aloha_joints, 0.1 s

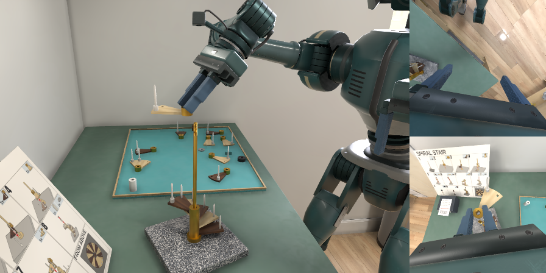R joints 102 33 -84 94 -120 90 73, 600 -160 343, 65 -16 -74, -24 -97 0, 22. L joints 98 47 -75 117 -76 106 -107, 379 174 292, 0 0 -100, 0 100 0, 110. Torso joints 362. Base. Camera 936 307 504, -59 -72 -37, -78 62 2
[1.706, 0.816, -1.307, 2.034, -1.320, 1.848, -1.875, 1.00, 1.779, 0.570, -1.470, 1.647, -2.090, 1.572, 1.274, 0.20, 0.362, 0.000, 0.000, 0.000]

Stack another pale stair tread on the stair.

[1.706, 0.817, -1.307, 2.035, -1.320, 1.848, -1.875, 1.00, 1.778, 0.573, -1.470, 1.669, -2.091, 1.581, 1.290, 0.00, 0.362, 0.000, 0.000, 0.000]
